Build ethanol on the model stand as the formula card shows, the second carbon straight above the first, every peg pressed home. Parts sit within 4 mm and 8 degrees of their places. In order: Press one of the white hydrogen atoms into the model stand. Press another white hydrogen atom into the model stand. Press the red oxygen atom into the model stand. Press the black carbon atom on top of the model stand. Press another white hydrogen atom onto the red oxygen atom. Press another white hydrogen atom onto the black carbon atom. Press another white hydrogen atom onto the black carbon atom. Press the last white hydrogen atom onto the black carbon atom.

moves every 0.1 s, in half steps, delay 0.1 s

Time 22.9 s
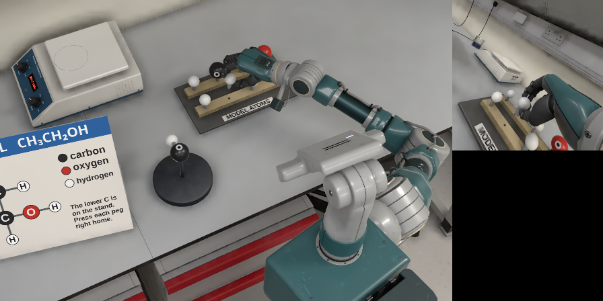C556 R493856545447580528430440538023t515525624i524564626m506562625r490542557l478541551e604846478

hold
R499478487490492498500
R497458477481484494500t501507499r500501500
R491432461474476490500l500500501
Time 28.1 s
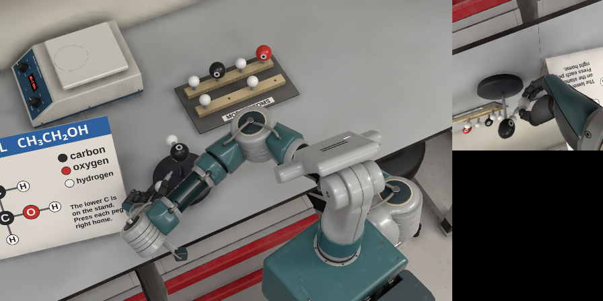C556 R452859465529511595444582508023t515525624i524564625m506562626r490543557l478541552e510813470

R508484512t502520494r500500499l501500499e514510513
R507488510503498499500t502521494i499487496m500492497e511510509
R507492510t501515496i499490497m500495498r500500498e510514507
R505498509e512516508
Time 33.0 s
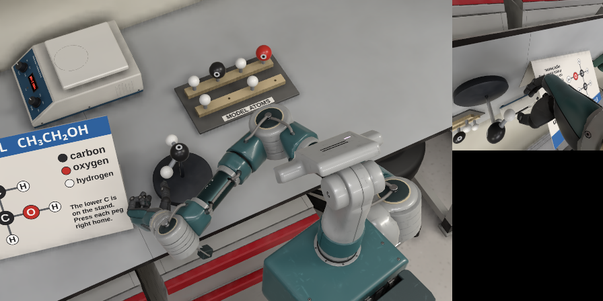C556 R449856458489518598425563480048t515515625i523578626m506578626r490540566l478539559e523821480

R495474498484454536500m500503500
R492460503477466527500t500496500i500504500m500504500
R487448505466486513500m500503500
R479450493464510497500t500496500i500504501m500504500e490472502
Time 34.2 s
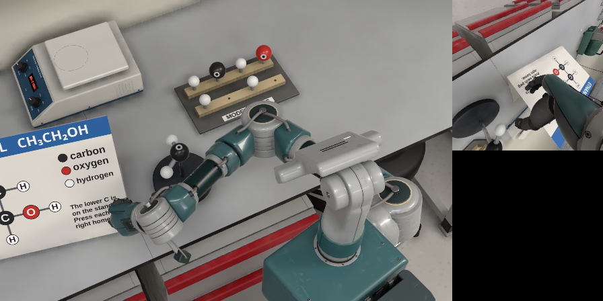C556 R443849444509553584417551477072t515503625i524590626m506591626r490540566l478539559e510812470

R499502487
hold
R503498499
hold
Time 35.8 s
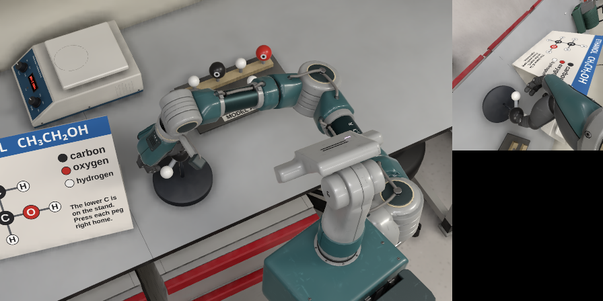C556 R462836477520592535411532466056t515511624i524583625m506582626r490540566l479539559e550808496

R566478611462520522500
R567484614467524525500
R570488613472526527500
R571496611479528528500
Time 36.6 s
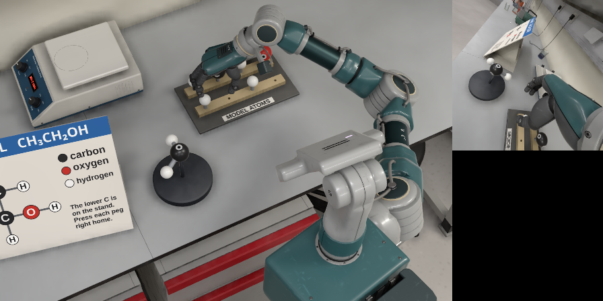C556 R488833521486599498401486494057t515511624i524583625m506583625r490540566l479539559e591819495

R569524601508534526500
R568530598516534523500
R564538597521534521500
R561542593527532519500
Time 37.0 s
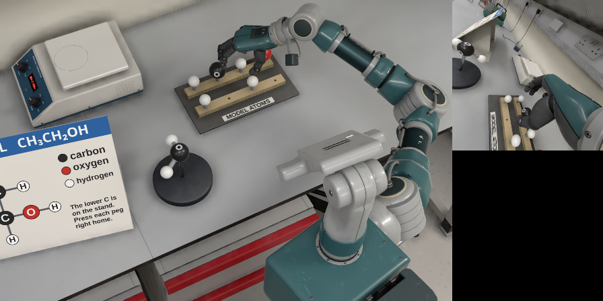C556 R502838543470595509406469515057t515511624i524583625m506583625r490540566l479539559e606821490

R559544588529532518500
R552544578531528514500
R545540566528524510500
R533534552525520509500
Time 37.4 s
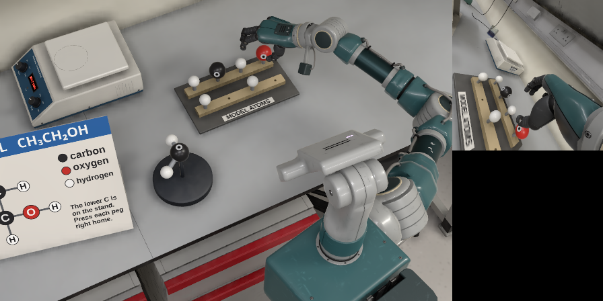C556 R513847561464587534415454526057t515511624i524583625m506583625r490540566l479539559e613825485

R527530543521516507500
R519524531518512504500
R514518522514510502500
R508508510508506501500
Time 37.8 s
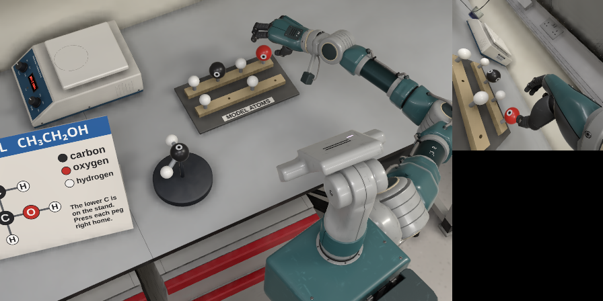C556 R518853571465580549420447528057t515511624i524583625m506583625r490540566l479539559e614827483

hold
hold
hold
hold
R498498495
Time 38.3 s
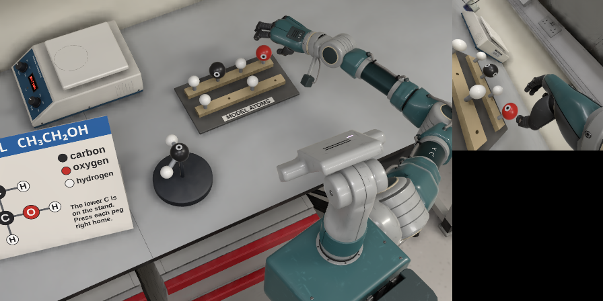C556 R519854572465578551420446528057t515511624i524583625m506583625r490540566l479539559e614828483

R496496494
hold
R496496494
hold
R498498495
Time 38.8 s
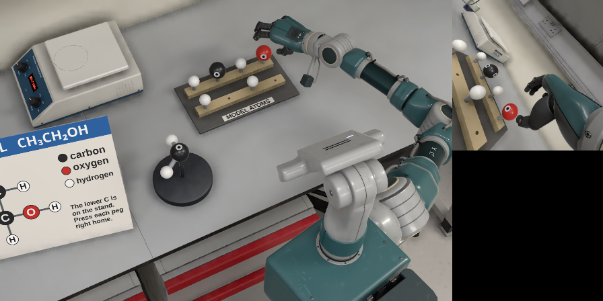C556 R519854572465578551420446528057t515511624i524583625m506583625r490540566l479539559e614828483

hold
R498512499
R494534508
R490550513
R490550513e473528501
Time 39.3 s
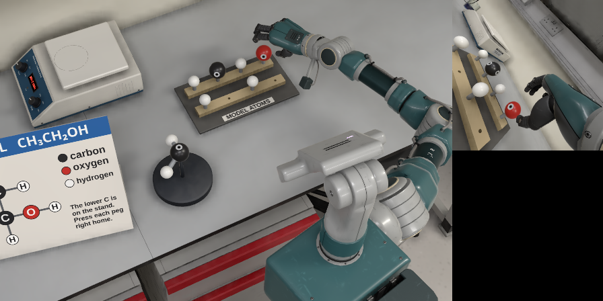C556 R518859573465579551420446528057t515511624i524583625m506583625r490540566l479539559e611831483

R492540507t500505500i500495500m500495500
R496528505
R496518500t500505500i500495500m500495500
Rt500504500i500495500m500495500
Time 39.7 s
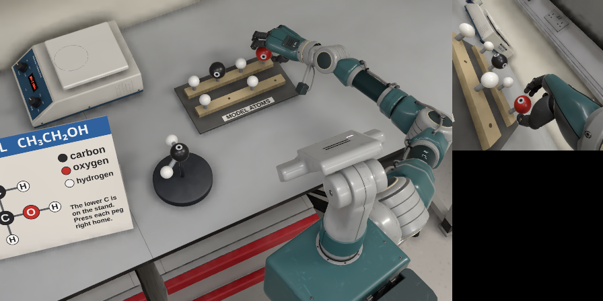C556 R517866575465579551420446528048t515515624i524578625m506578625r490540566l479539559e608835483

Rt500504500i500495500m500495500
Rt500504500i500495500m500495500
Rt500504500i500495500m500495500
Rt499500500i501500500m500495500
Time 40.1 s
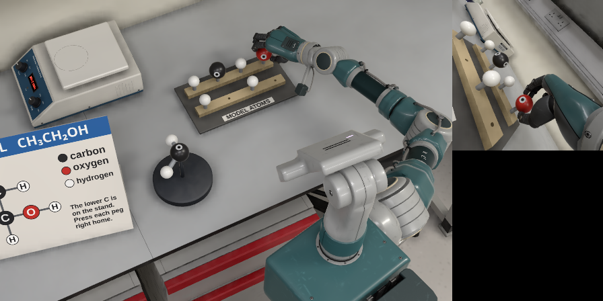C556 R516867575465578551420446528039t515518624i524573626m506571626r490540566l479539559e607835483

Rt500501500i500499500m500499500
Rt500506499i500497499m500499499r500500499l500500499
Rt501509499i499496499m500498499r500500497l500500497
Rt501507499
R500494496t501507499m500497499r500500497
R500486496r500500497l501501498
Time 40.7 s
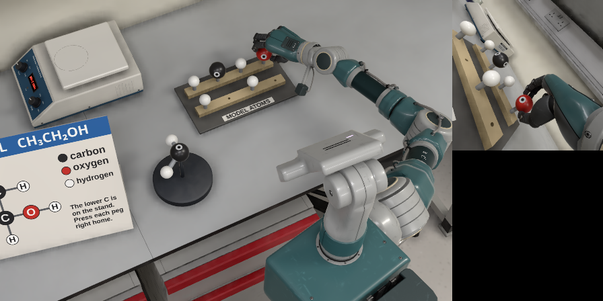C556 R516867575465579551420446528037t515520624i524572625m506572625r490540563l479539557e608835483

R499474497t500508499i500495500m500496499r500500497l501501498
R497460497r500500497l500501498
R498450495
R501444494r500501497l500500498
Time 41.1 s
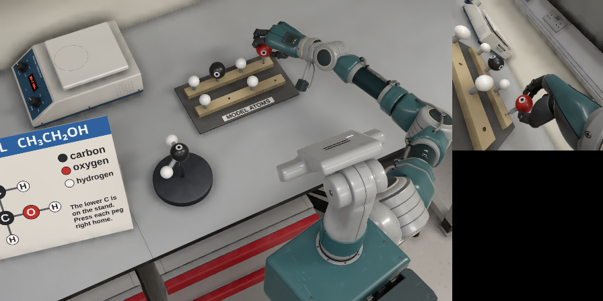C556 R516860575465579551420446528037t515520624i524572626m506571625r490540560l479541554e609832484

R500450496
hold
Rt501508499i499496499r499501499l500501499
R498498495
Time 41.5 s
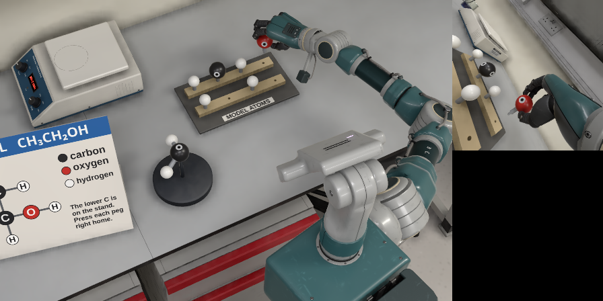C556 R516854576465579551420446528037t515520624i524572626m506571625r490541558l479541552e610829485

hold
hold
R498488490514500498500
R496480485529498493500
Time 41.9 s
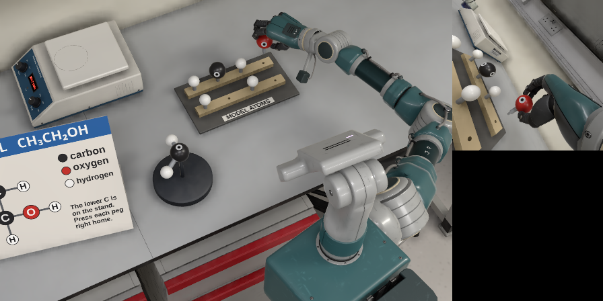C556 R516854575465577553420446526037t515520624i524572626m506571625r490542557l478541552e610829485

R495474476542496490500t500507499i500497499m500497499
R492472468547492488500t500506499
R490474458552488486500m500498499r500500501l500499501
R488478449555484485500m500498500
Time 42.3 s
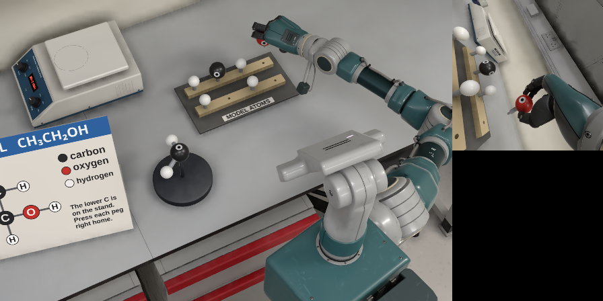C556 R516848571467560573415447505037t515519624i524572625m506571625r490542557l478541552e615829482

R490484440555480485500
R489486436553476484500
R487492431552472486500t501507499m500497499
R486496428550470485500t501508499i499495500m500496499
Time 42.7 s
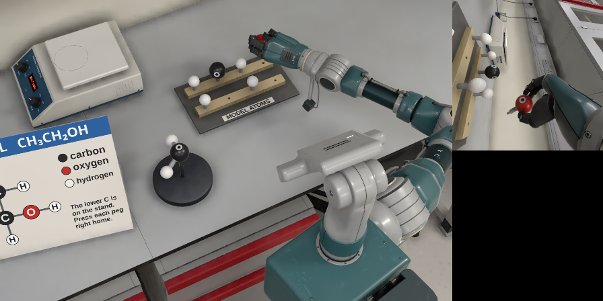C556 R513844561459533585412460474037t515520624i524572625m506572625r490542558l478540553e621824480

R486500424549468485500r500501499l501501499
R486502424548466486500
R485506421545462487500
R485510421543460487500
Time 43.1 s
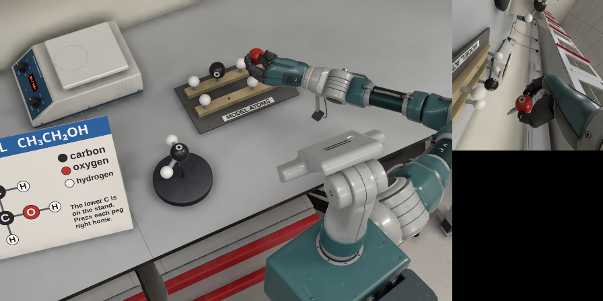C556 R510844546442510581419482444037t515520624i524572626m506571625r490543557l479541552e625817479

R485510421542458488500
R483514420542456490500
R481516419539456491500
R481518419539454491500
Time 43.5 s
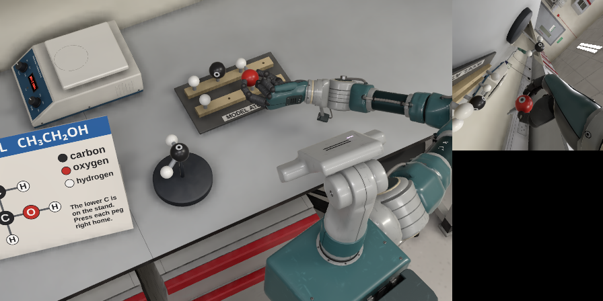C556 R506846529421494561439507421037t515520624i524572626m506571625r490543557l479541552e625815480

R479518420538452493500
R478522422536452494500
R475522425534450498500
R474522427533450500500
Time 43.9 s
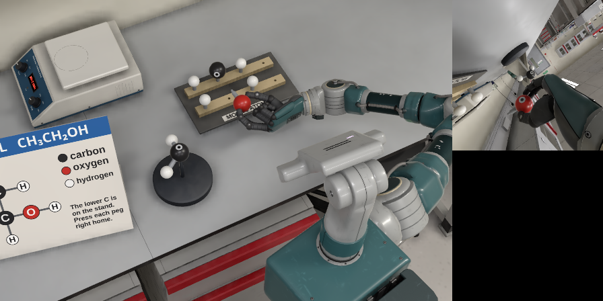C556 R502850513405485529468531410037t515520624i524572626m506571625r490543557l479541552e621817482

R472522430533450500500
R471522432532450501500e451514526
R469522438531448503500
R469522442531450505500
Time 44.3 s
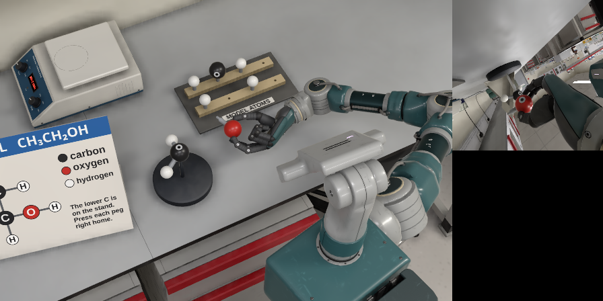C556 R496855498402482491499550414037t515520624i524572626m506571625r490543557l479541552e612820487

R470520449529454504500
R472516455524458504500
R474510464520464505500
R479508473517470506500
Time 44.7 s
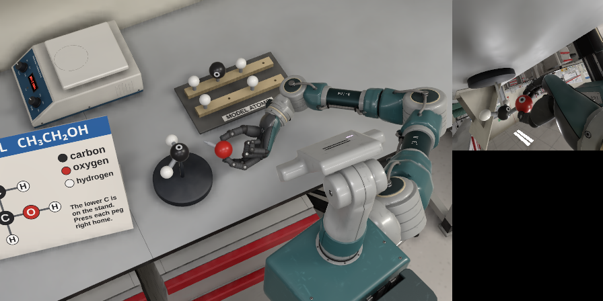C556 R491858488410483459521565427037t515520624i524572626m506571625r490543557l479541552e600824491

R485506480514478504500
R488506483510482502500
R491504487508488501500
R492502490505490502500
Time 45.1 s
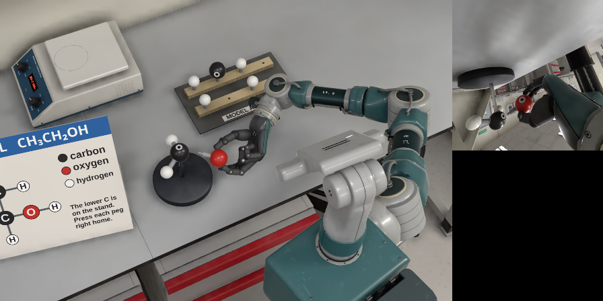C556 R488860485417484446529571435037t515520624i524572626m506571625r490543557l479541552e594825493

R494500493t499508499i500496499
R497500497502498501500
hold
hold
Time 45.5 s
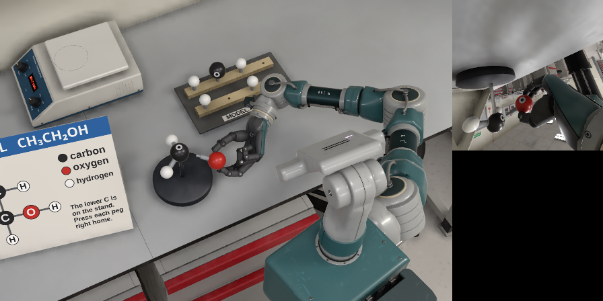C556 R488860484419484444530572437037t514520624i524572626m506571625r490543557l479541552e593825493

Rt501505499i500497499m500497499l500500501
Rr500499501l500499501
hold
R501500498t500506499m500498499r500499502l501499501
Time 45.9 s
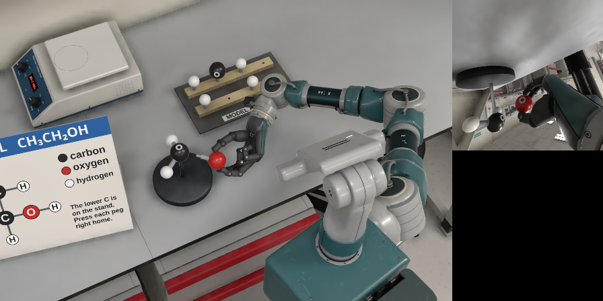C556 R488860484419484444529572437037t515519624i525572625m506571625r490542558l478541553e593825493

hold
hold
hold
R489496495501498503500t501511498i499495499m499495499l500500501
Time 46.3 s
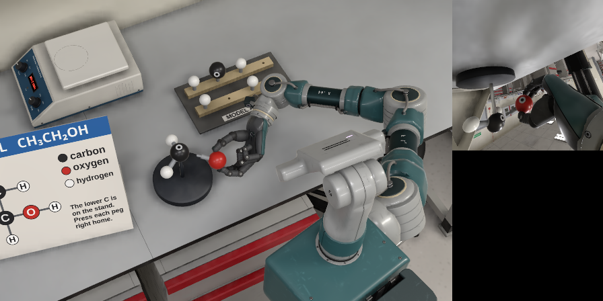C556 R488860484418484444529572437037t515519624i525572625m506571625r490541560l479540554e593825493

R481494494500496504500t502518497i498491499m499492498r500501499l500501500
R478494495t502522495i498489498m499490497r500501498l500501499
R484494497m500490497l500501498
R488494497502500501500t501518496r500501498l500501498
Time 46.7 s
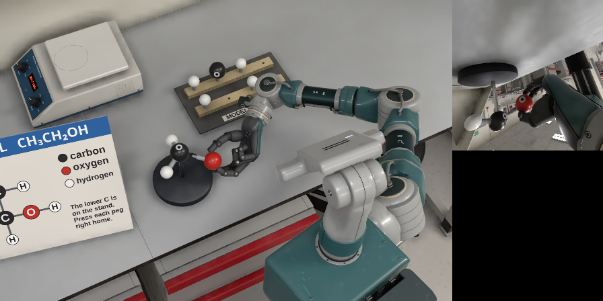C556 R484859484420483443529572437035t515521624i524572626m505571625r490542558l478541553e589826494

R488494497t502520495i499488497r500501498
R486494498t502522495i499487497m500489497
R486494498t502523494m500489496
R488496497l500500499
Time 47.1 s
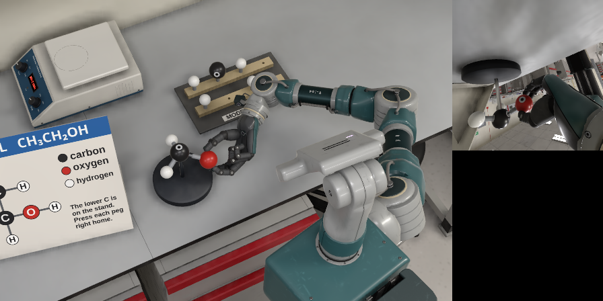C556 R482858484420483442529573438035t515521624i525571626m506570625r490543556l478542551e587826494

R492496499m500489496
R484492497
R477490498
R477490498t503524494i498486497m500487496
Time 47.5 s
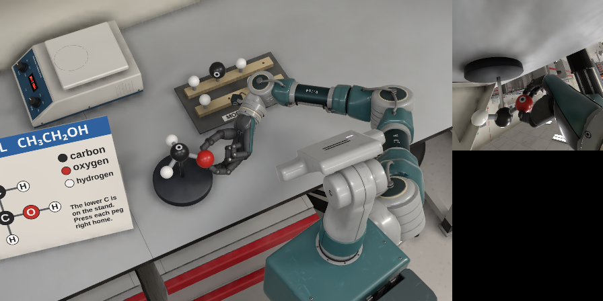C556 R480858484420483442530573438035t514522624i525572626m506572625r490543556l478542551e585826494

Rt504526493i497483496m500484495
Rt504529491i497481495m500482494
R486494498t505530490i497480494m499481493
R493498497
R502500495
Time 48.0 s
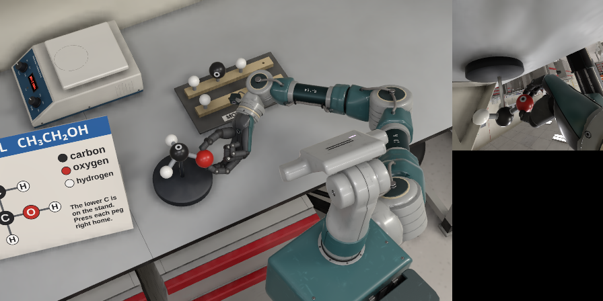C556 R480857484420484442530573438034t514523624i524572626m505572625r490543556l478542551e584826494

R509500495
R513502495
R511504494
Rt505532489i498482495m501484494
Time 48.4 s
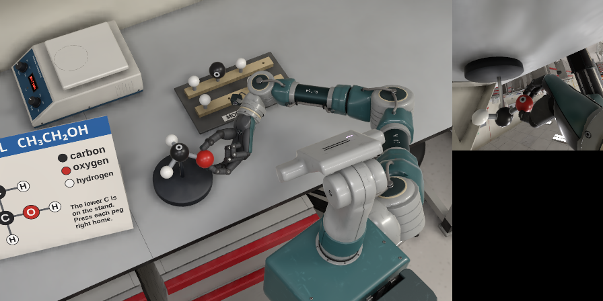C556 R480858484420483443529573438034t515521624i524571625m505570625r490543556l478542551e587826494

hold
hold
hold
Rt501518496i499492498m500493497
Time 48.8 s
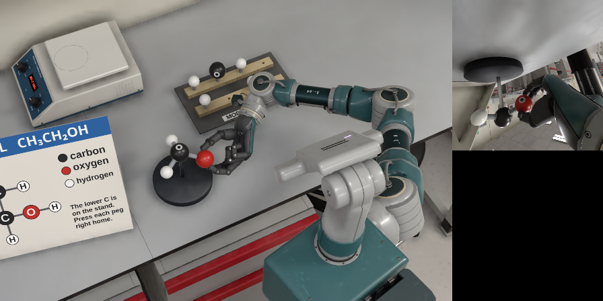C556 R481858484420483443528573438034t516521624i524570625m506569625r490543556l478542551e587826494

Rt499500500i499500500m499500500
R507502499t500499500i500501500m500501500
Rt500499500i500502500m500502500
Rt500499500i500503500m500503500
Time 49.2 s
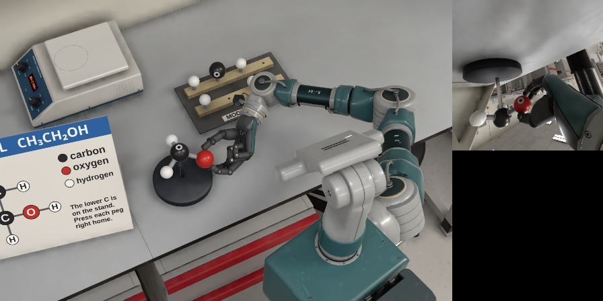C556 R482858484420483443529573438037t515518625i524571625m506570625r490543556l478542551e588826494

Rt500498500i500504500m500503500
Rt500496499i500505500m500506500r500498503l501499503
Rt500498500r500497504l500499503
Rr500498507l501498506
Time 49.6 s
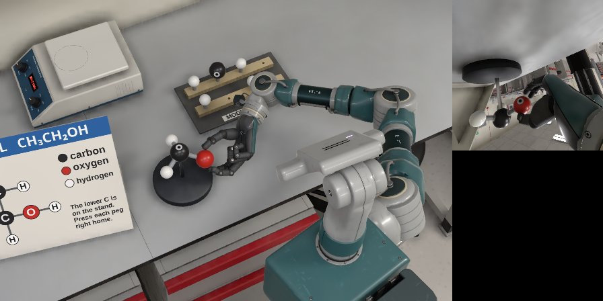C556 R482858484420483443529573438046t515515624i524576625m506576625r490541559l478541553e587826494

Rt500501500l500499503
R509502500t500496500i500506500m500506500r500500504l500500503
R527506508l500500502
R546508514496506498500t500496500r500500502
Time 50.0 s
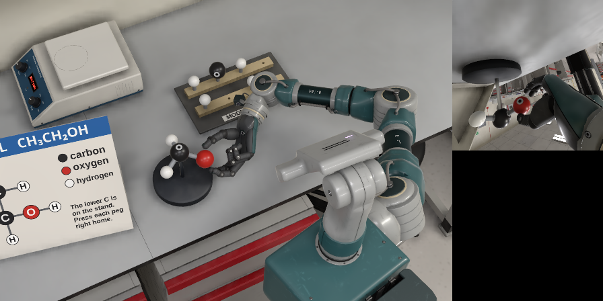C556 R484859485420483442529573438054t515512624i524581625m506581625r490540564l478540557e589826494

R557506519491516496500e557488491
R556498521484528493500l501500501
R546484525474536489500
R532470527466540487500
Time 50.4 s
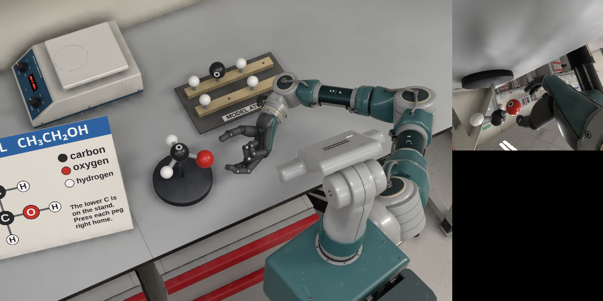C556 R494859490411482459521564426057t515511624i524582625m506583625r490540566l479540559e602823491

R519462531461542489500l500499501
R510458531460542491500t500499500i500501500m500501500
R505458533458542490500
R499458532456540491500m500501500
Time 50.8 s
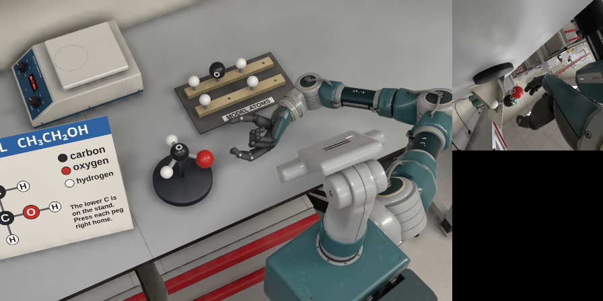C556 R497851498402482492500540409058t515510624i524583625m506583625r490540566l479539559e612820487

R495460535456540491500
R491464535456538491500
R490466537456538491500
R488470536455538493500
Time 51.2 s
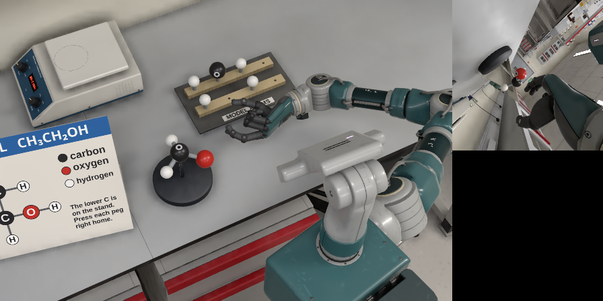C556 R495844508403491523476511404058t515510624i524583625m506584625r490540566l479539560e617818485

R488472536455538493500
R487476538454538495500
R486480540454538495500
R486486542454536495500
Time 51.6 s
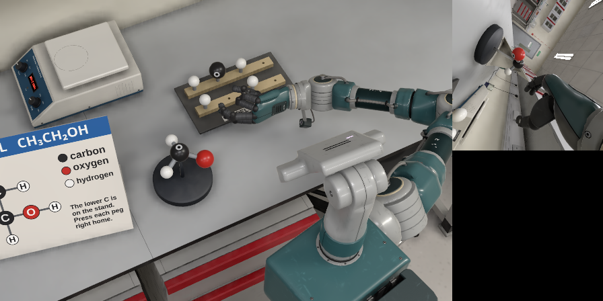C556 R493840517413507548451483414058t515510624i524583625m506584625r490540566l479539560e619817484

R485486544456536496500
R485492544455536497500
R487496544455538497500
R488502547454538499500
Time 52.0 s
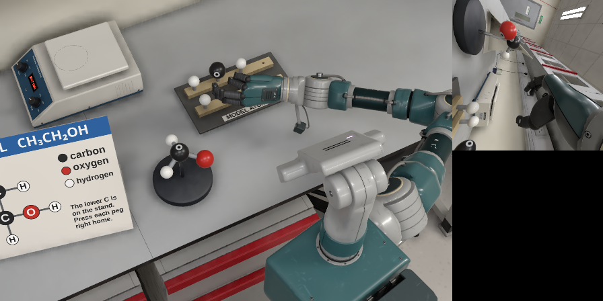C556 R491839527427527563432461438058t515510624i524583625m506584625r490540566l479539560e618819484

R487504549454538499500
R486510551454536499500
R487514553454536499500
R489518554456538500500
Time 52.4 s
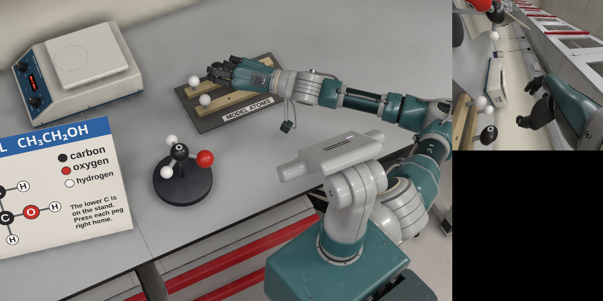C556 R489842538444549567420447472058t515510624i524583625m506584625r490540566l479539560e612828484

R492522556455538502500e445576491
R493526554458536501500e442566492
R495528550462534502500e443548496
R496526544469530501500e450534499
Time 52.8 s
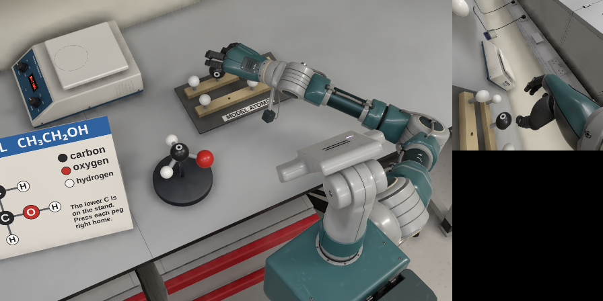C556 R488848549460569560418444509058t515510624i524583625m506584625r490540566l479539560e601841483

R497522536473524501500
R497516527479518502500
R498512519484514502500
R499508513491510500500
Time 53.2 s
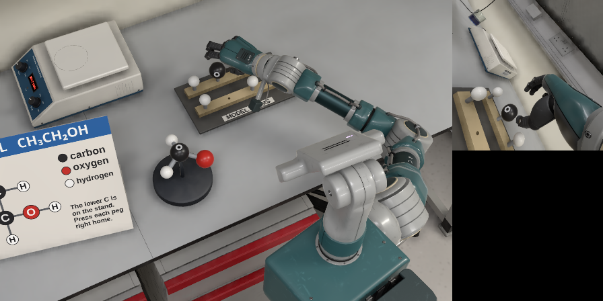C556 R487853555467578553421446530058t515510624i524583625m506584625r490540566l479539560e594844483

hold
R499500497500502500500
R500498496
hold
